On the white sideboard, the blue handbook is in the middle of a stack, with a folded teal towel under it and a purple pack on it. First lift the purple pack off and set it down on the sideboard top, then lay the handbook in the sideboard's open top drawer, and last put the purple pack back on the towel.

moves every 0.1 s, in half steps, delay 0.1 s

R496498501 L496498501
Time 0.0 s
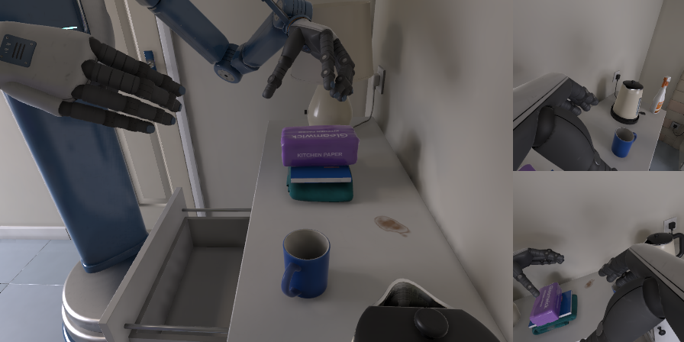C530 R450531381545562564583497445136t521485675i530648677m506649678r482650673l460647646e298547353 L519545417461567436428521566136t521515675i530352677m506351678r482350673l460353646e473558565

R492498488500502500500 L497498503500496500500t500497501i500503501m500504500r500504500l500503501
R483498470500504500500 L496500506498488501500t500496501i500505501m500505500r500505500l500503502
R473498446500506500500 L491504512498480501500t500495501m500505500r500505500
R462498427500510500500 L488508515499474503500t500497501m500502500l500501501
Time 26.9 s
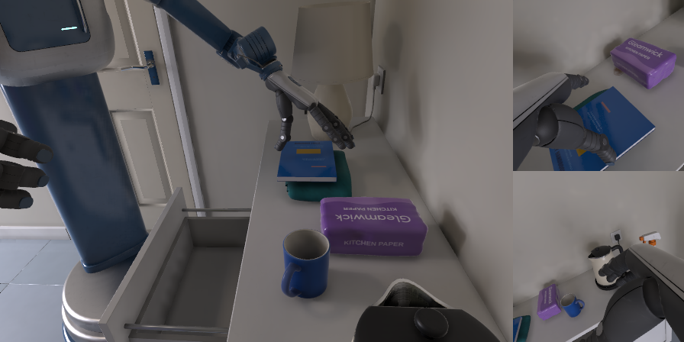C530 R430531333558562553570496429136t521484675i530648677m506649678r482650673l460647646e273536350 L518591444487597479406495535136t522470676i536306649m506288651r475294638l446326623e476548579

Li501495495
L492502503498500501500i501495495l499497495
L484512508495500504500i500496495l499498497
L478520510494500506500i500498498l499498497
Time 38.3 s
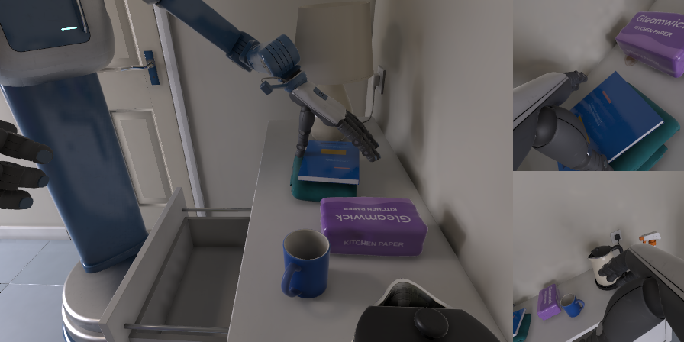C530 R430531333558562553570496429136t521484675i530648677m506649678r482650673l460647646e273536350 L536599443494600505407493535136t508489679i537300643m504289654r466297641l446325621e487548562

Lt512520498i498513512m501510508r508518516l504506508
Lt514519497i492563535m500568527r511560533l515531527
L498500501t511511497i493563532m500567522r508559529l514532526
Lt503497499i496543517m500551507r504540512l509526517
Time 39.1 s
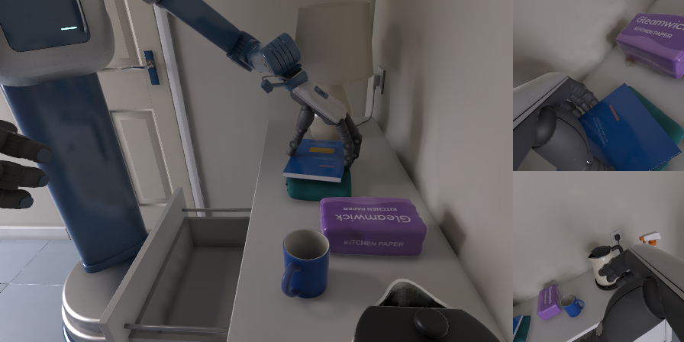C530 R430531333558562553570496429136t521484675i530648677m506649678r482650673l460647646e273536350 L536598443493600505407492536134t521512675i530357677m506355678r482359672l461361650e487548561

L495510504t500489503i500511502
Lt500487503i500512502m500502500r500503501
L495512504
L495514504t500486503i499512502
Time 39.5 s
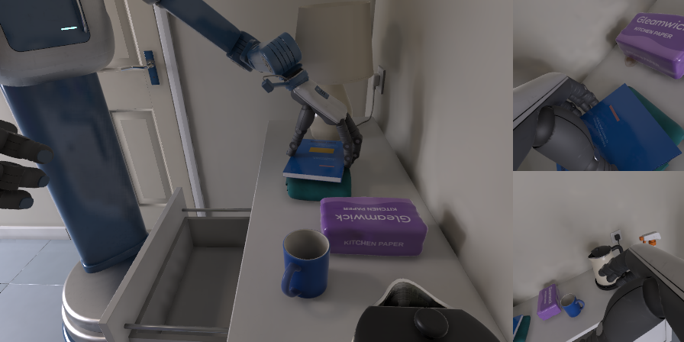C530 R430531333558562553570496429136t521484675i530648677m506649678r482650673l460647646e273536350 L536598443493600505407492536133t521511676i530359677m506355678r482360672l461362651e487548561

L495516504t500485503i499513502m500501500
R498498501 Lt500483503
Lt501481503i500514502m500502500
Lt501480503i500515502l500501500
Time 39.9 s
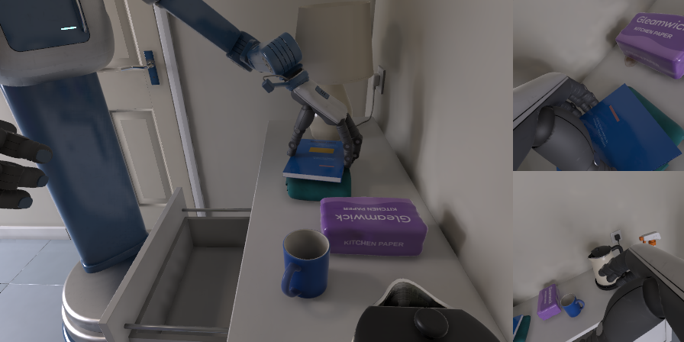C530 R430531333558562553570496429136t521484675i530648677m506649678r482650673l460647646e273536350 L536598443493600505407491536132t521511676i530359677m506356678r482360673l461362651e487548561

Lt501480503i500516502m500503500
Lt501479503i500517502l500501501
Lt501478503i499518502m500503501
hold
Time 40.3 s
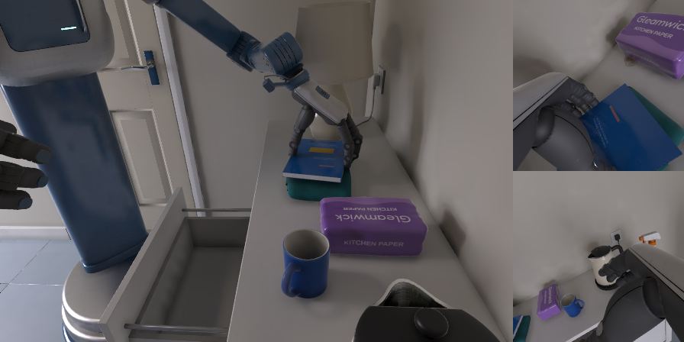C530 R430531333558562553570496429136t521484675i530648677m506649678r482650673l460647646e273536350 L536598443492600505407491535127t521507677i530360677m506358678r482361673l461363651e488548561

hold
L491502505t501481502i500516502m500502500
L491488505t501491502i500508503m500498500r500497500l499496498
L495484504t501507499i500495501m500493499r500491500l499491496
L497486503t501519497i500486499m500491500r500489500l499490495
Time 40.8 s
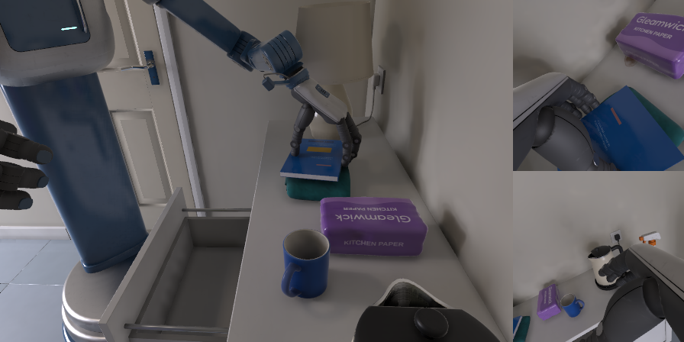C530 R430531333558562553570496429136t521484675i530648677m506649678r482650673l460647646e273536350 L536597443492600506407490536115t520499678i530364678m506360679r482362673l461364651e488547561

L496490508490496497500i500487497m500494499
L496494514482492496500t500507498
L496498518477490495500
L495498517480490496500
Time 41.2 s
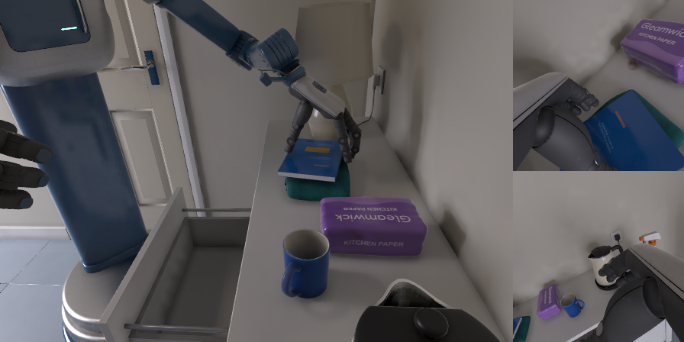C530 R430531333558562553570496429136t521484675i530648677m506649678r482650673l460647646e273536350 L535595444494600499406495533136t522515676i530356678m506351678r482350673l460353646e486547565

R499498503 L498500511487492498500i500494498
hold
L497500499500500500500
hold
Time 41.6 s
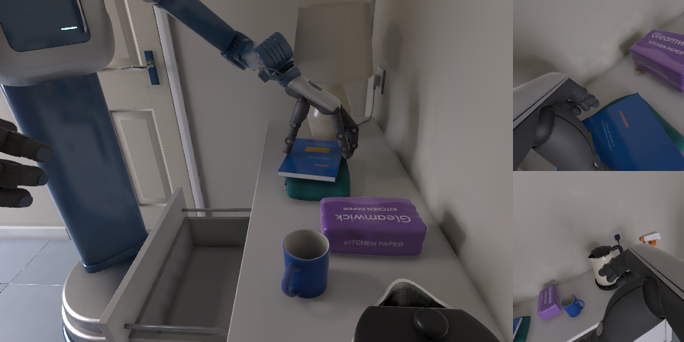C530 R430531333558562553570496429136t521484675i530648677m506649678r482650673l460647646e273536350 L535595445496599488404500529136t521515675i530356678m506351678r482350673l460353646e481548571

hold
L499496503
hold
L499498503
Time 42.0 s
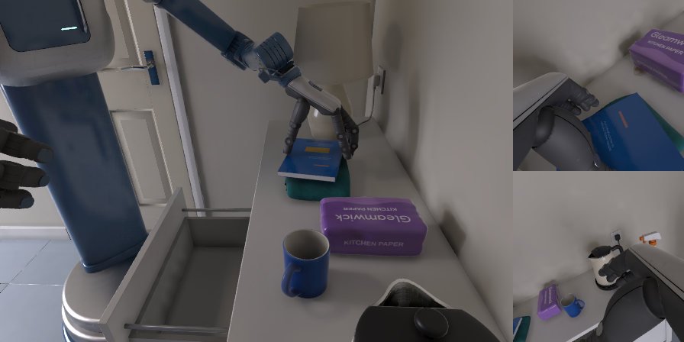C530 R430531333558562553570496429136t521484675i530648677m506649678r482650673l460647646e273536350 L535595445496599489404500529136t521515675i530355678m506351677r482350673l460353646e481548571

hold
hold
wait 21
L496498501507502508500e519492483
L494500502513504514500
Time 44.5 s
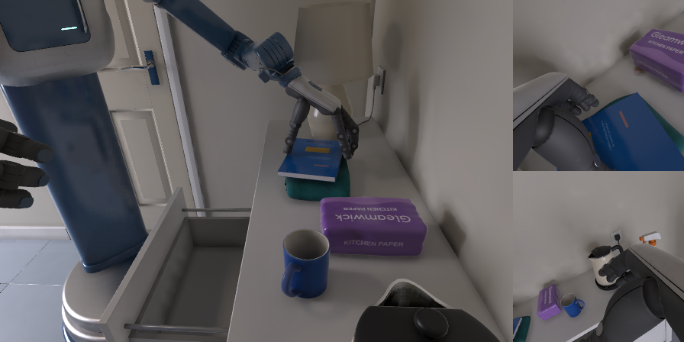C530 R430531333558562553570496429136t521484675i530648677m506649678r482650673l460647646e273536350 L535596445496599489404500529136t521515675i530355678m506351678r482350673l460353646e481548571

L496504501510502511500
L494512502
L491508503
L489500504
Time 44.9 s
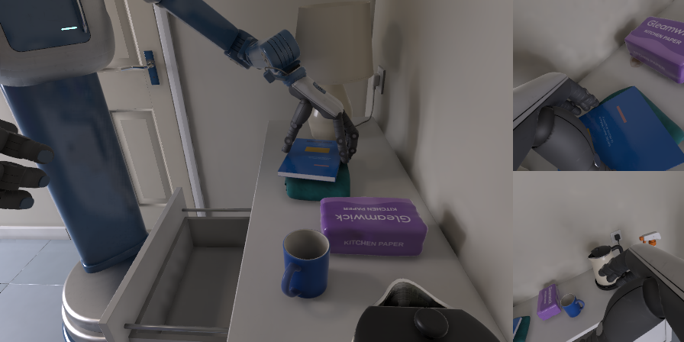C530 R430531333558562553570496429136t521484675i530648677m506649678r482650673l460647646e273536350 L534597446489599495405490530136t521515675i530355678m506351677r482350673l460353646e484547568

L489498504m500501501
L491500505
L493504505498500494500i500496499m500502501
L492510503497500491500
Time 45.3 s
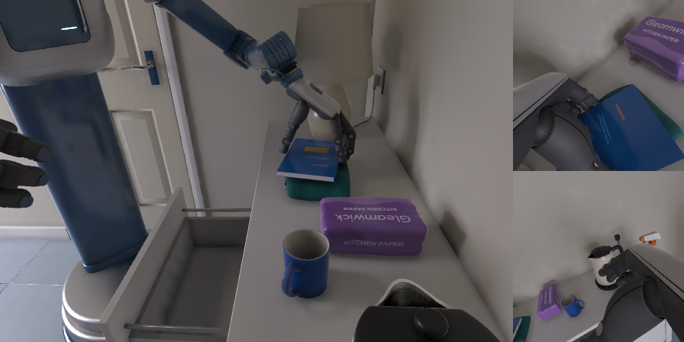C530 R430531333558562553570496429136t521484675i530648677m506649678r482650673l460647646e273536350 L532597446489599495405491530136t521515675i530354678m506349678r482350673l460353646e484547569

L492510503497500491500
L494508502497500491500i501500500m500503500
L494508502497500492500i500501500
L496506501496500495500
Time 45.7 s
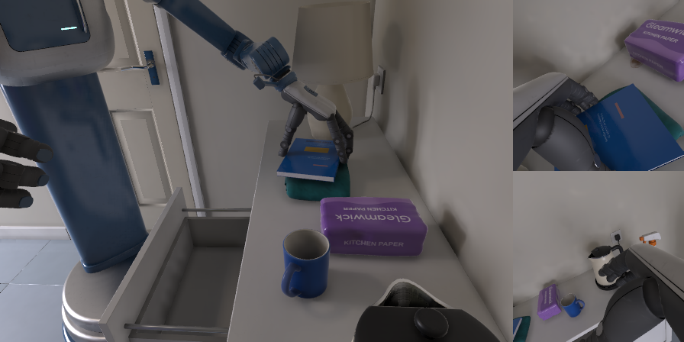C530 R430531333558562553570496429136t521484675i530648677m506649678r482650673l460647646e273536350 L532599447497600492405499530136t521517675i530350677m506349678r482350673l460353646e481548572

Lm500504501
L499502503500500500500
Lt501497501
Lm501505501
Lt500496501
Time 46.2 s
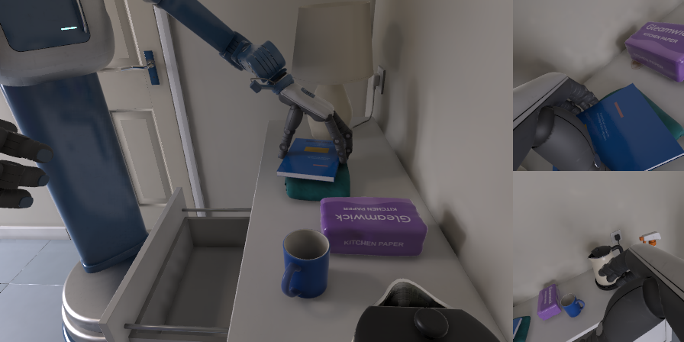C530 R430531333558562553570496429136t521484675i530648677m506649678r482650673l460647646e273536350 L532600447500600491405502530136t521518675i530351677m506349678r482350673l460353646e480549573

Lt500493502i500508501m500503500r500503500l500502501
L498502501i500512502m500501501r500506500l500504502
Lt500489503i500506502m500503501r500501500l500505503
Lt500484504i500506503m500504501
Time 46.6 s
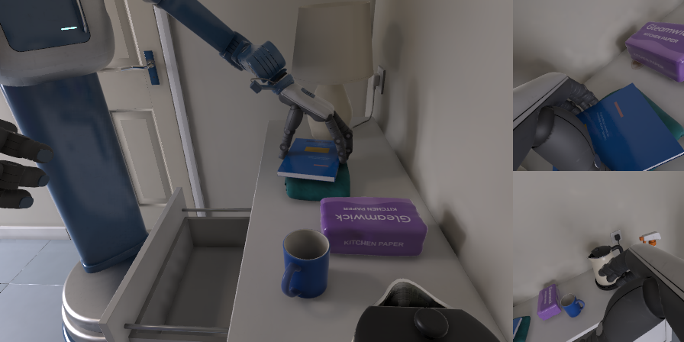C530 R430531333558562553570496429136t521484675i530648677m506649678r482650673l460647646e273536350 L532600447500600491405503530136t522517675i530354676m506350678r482352673l460355647e479549573

Lt500483504
Li500509503
Lt500485504i500511503m500505501
Lt500484504m500506501r501503501
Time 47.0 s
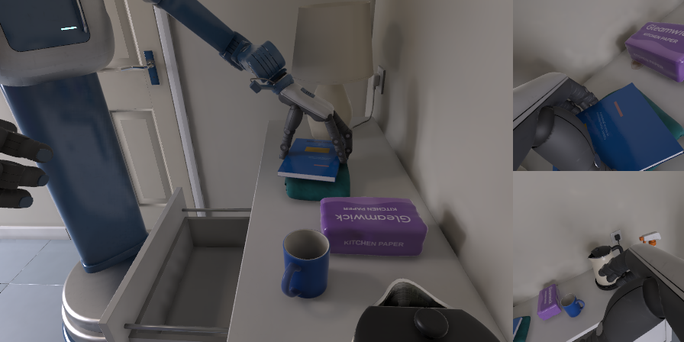C530 R430531333558562553570496429136t521484675i530648677m506649678r482650673l460647646e273536350 L532600447500600491405503530136t522514675i530351677m506350678r482350673l460359649e479549573

hold
Lt500481504i499512503
Lt500480504
Lt500479504i499513503m500506501
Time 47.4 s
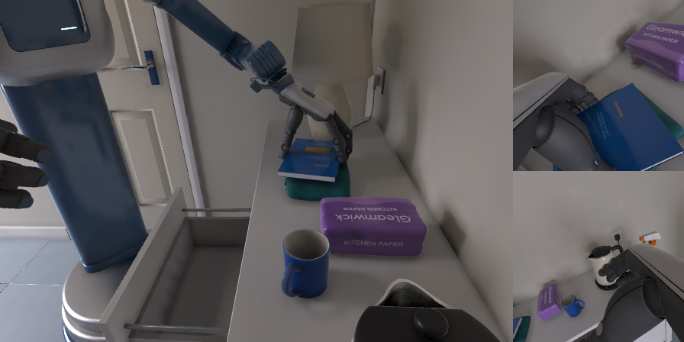C530 R430531333558562553570496429136t521484675i530648677m506649678r482650673l460647646e273536350 L532600447500600491405502530136t522515676i530352677m506350678r482350673l460359649e480549573

L498498501
L498494501t500477505i500514504m501507501r500503501
L499490503
L499486503t500476505i500516504m501508501r500504501
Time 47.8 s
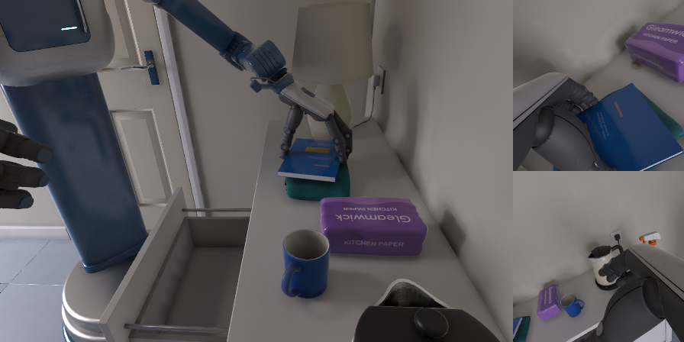C530 R430531333558562553570496429136t521484675i530648677m506649678r482650673l460647646e273536350 L532599447499600491405502530136t521513676i530352677m506350678r482350673l460359649e480549573

R496498501 L498484501
L498484501t500474504i500516503r500505501
L498490501
L501500502t500483502m499506501r500500499
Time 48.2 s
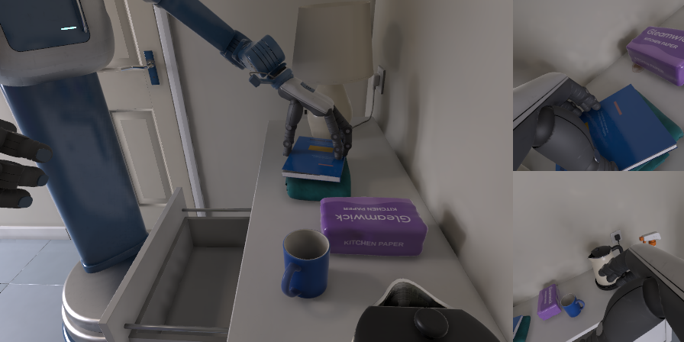C530 R430531333558562553570496429136t521484675i530648677m506649678r482650673l460647646e273536350 L532596447500600491405503530122t522501679i530366680m506350678r482354674l460359649e480548573

Lt499484502i500504501m500511501l500501500
L501500502t499484502i500505501r500500499
Lt499482501m500512501r500502500
Lt499481501i500505501r500503501
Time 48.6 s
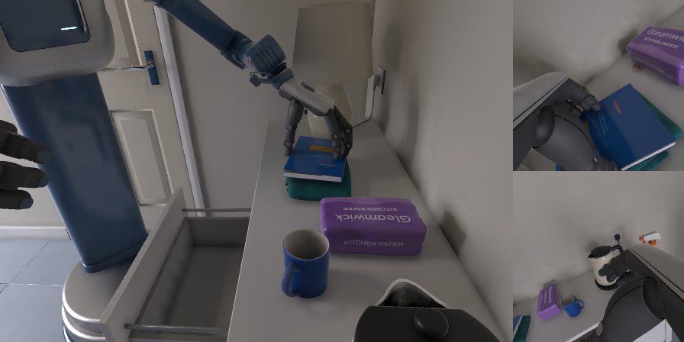C530 R430531333558562553570496429136t521484675i530648677m506649678r482650673l460647646e273536350 L532596447500600491405502530121t522500679i530366680m506350678r482354673l460360649e481548573

L498498501t499481501i500506501m500513501r500503501
L496494501t499480501i500507501
L491490503t499479502m500514501
L478490510t498483502i500505501m501513501
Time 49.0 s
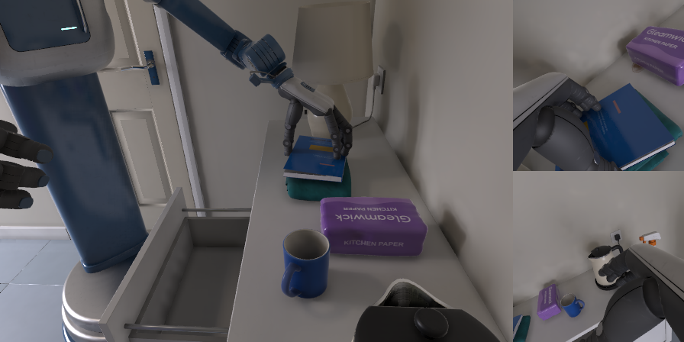C530 R430531333558562553570496429136t521484675i530648677m506649678r482650673l460647646e273536350 L531596447499600491405502530119t522498679i530367680m505349678r482358674l460360649e481548573

L470490512500502500500t498486501i500504500m501512501l500500501
L474484511497506503500t498488501i500503500m501513501
L486474507494512506500t498489501i500502500r500500499e512470523
L496466501491520510500
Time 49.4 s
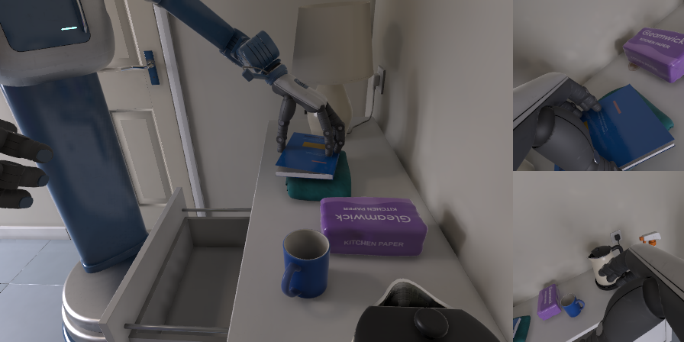C530 R430531333558562553570496429136t521484675i530648677m506649678r482650673l460647646e273536350 L527594448498599490405501532119t522499679i530368680m505349678r482358674l460360649e480546576

L499468498489524512500t499488501m500509500
L502478499488524513500t500489501r500502500
L504488499487520511500
L500494500t500497499i500502499m500503500r500502500l500502501
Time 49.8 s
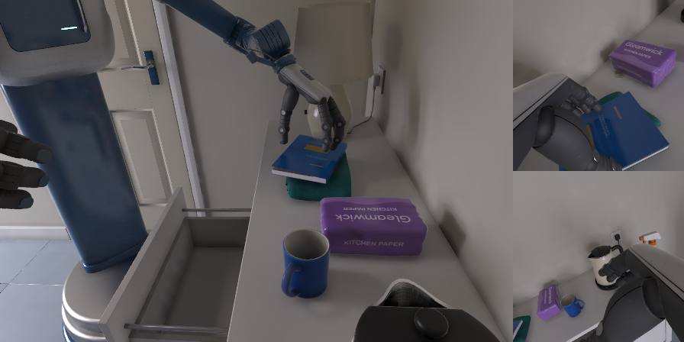C530 R430531333558562553570496429136t521484675i530648677m506649678r482650673l460647646e273536350 L526589448487598484412496547105t522489680i530369680m505358678r482358673l460360649e483537583

L500496500496502501500t499517497i500491498m500501500l500497498
Lt499515497i500494498m500504500r500504500l500499499
Lt500508498i500500499m500506500r500507500l500501501
Lt500495499i500508500m500509500r500509500l500506503
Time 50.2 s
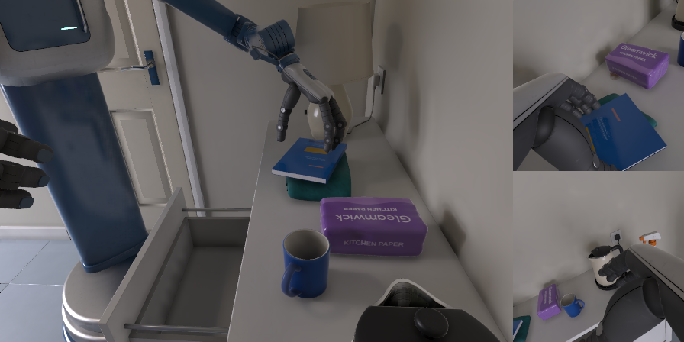C530 R430531333558562553570496429136t521484675i530648677m506649678r482650673l460647646e273536350 L526588447484597481414495551117t521501677i530364678m505361678r482362673l460359649e484534585

Lt500491500i500509500m500510500r500510500l500504502
Lt500490500i500510500m500511500r500510500l500503501
Lt500496500i500509500m500511500r500505500l500504502
Lt500497500i500503500m500505500r500505500l500506503
